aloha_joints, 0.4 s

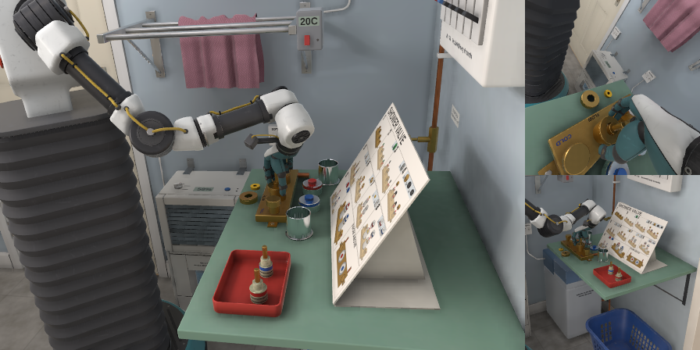R joints 28 31 71 65 -101 -87, 463 -364 61, 1 -1 -100, 10 100 0, 55, tips 15 12 125, 23 82 125, 6 81 125, -10 40 66, -22 39 59. Torso joints 448. Base. Camera 11 -1320 592, 36 83 -43, 90 -42 -7
[0.490, 0.535, 1.234, 1.127, -1.762, -1.521, 0.57, 0.015, 0.012, 0.125, 0.023, 0.082, 0.125, 0.006, 0.081, 0.125, -0.010, 0.040, 0.066, -0.022, 0.039, 0.059, 0.448, 0.000, 0.000, 0.000]

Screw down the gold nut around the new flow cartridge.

[0.508, 0.528, 1.209, 1.118, -1.785, -1.545, 0.57, 0.015, 0.011, 0.125, 0.024, 0.082, 0.125, 0.006, 0.082, 0.125, -0.010, 0.040, 0.066, -0.021, 0.039, 0.059, 0.448, 0.000, 0.000, 0.000]
